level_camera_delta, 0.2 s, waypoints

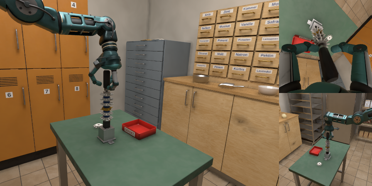R -140 147 712, -19 96 22, -63 -29 72, 34, tips 0 -28 135, 21 12 135, -20 12 134. Base. Camera 391, 1 23 97, 100 -4 0

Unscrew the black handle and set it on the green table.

R502499502500560500499t500501500i501501500m500500500 B500500500
